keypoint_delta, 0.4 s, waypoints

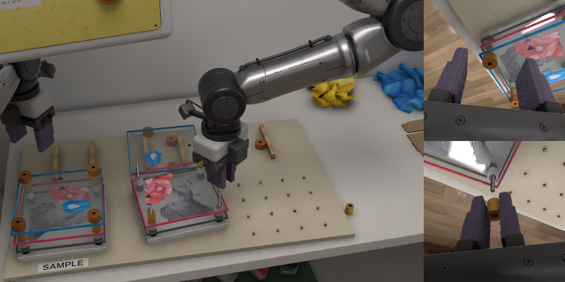R 15 689 816, 0 100 0, 65 0 76, 15. L -348 663 900, 0 100 0, 90 0 -43, 56. Base. Camera 1628, 0 60 80, 100 0 0

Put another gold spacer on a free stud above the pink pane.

R498502500509500510490500488 B500500500
